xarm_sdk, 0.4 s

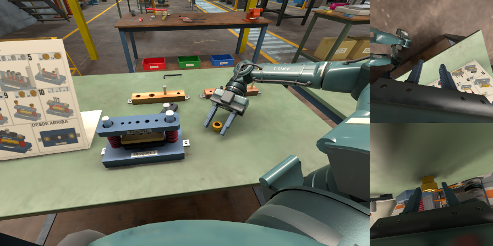R 353 -315 26, -28 76 -59, -94 -35 0, 49. L 389 360 238, 0 0 -100, 94 34 0, 40. Base. Head -32 43. Camera 100 -44 381, 62 -39 -68, -53 -85 0
right.set_servo_cartesian([352.6, -315.4, 26.4, 179.6, 53.8, -70.0])
right.set_gripper_position(380)
left.set_servo_cartesian([388.7, 360.3, 238.4, -179.8, -0.3, 110.2])
left.set_gripper_position(308)
base.move(0.0, 0.0, 0.0)
head.move(-32.0, 43.0)

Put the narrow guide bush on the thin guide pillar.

right.set_servo_cartesian([352.4, -315.9, 45.5, 179.9, 52.8, -66.7])
left.set_servo_cartesian([388.8, 360.1, 238.4, -179.8, -0.3, 110.2])
base.move(0.1, 0.1, 0.0)
